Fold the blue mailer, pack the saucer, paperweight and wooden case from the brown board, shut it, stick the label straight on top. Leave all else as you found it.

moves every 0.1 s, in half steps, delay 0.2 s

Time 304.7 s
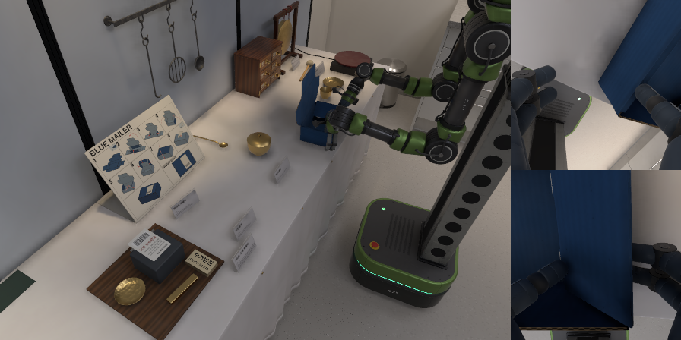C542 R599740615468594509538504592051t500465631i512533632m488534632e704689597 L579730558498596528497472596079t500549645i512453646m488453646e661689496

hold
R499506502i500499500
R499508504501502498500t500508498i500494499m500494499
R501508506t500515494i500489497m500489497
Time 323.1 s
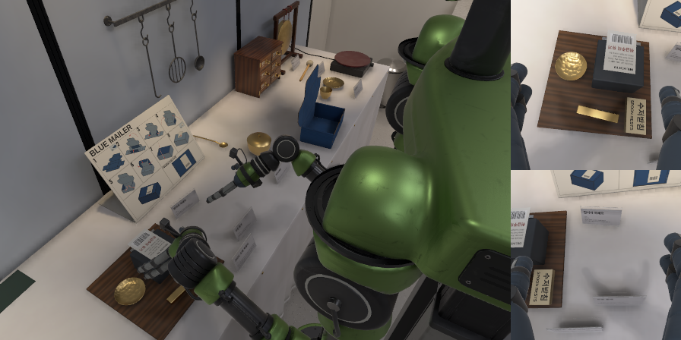C542 R478691446437569534548500588126t500425645i512574647m488573647e593688409 L444691385437570535548500588126t500575646i512426646m488426647e539688312

B505536498
B504532498
B504528498
B503523499
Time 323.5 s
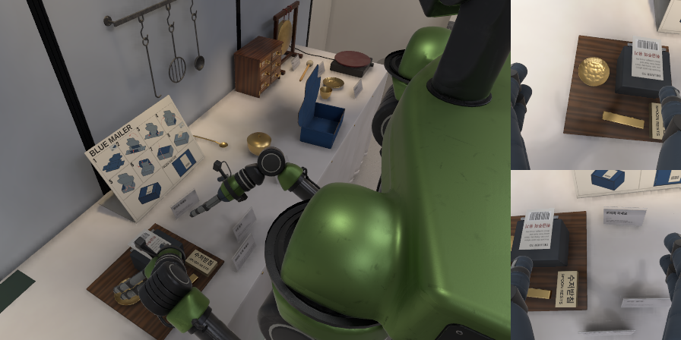C542 R468691433437569535548500587126t500425645i512574647m488573647e583688395 L434692373438570535549500587126t500575646i512426646m488426647e528688299

B502518499
B501513500
B501508500
hold
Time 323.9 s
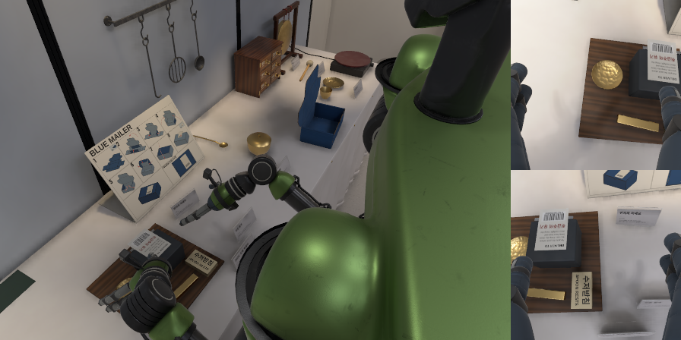C542 R463691426437569535549500587126t500425645i512574647m488573647e577688387 L428692365438570535549500587126t500575646i512426646m488426647e522688290

hold
hold
R501504498498500496500t500509500i500491500m500491500
R499510492496500492500t500512500i500488500m500488500
